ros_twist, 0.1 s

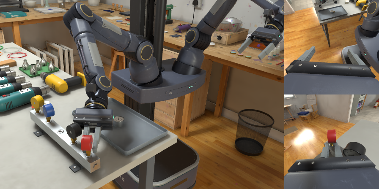R 487 -684 71, 74 -56 -38, -61 -80 0, 17. L 463 64 215, -14 -74 -66, -96 27 -11, 110. Camera 1061 -972 545, -70 56 -44, 61 79 5

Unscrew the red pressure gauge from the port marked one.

right_twist: {linear: {x: -0.009, y: 0.008, z: 0.003}, angular: {x: 0.00, y: 0.00, z: 0.00}}
right_gripper: {position: 0.017}
left_twist: {linear: {x: 0.000, y: 0.000, z: 0.000}, angular: {x: 0.00, y: 0.00, z: 0.00}}
left_gripper: {position: 0.110}
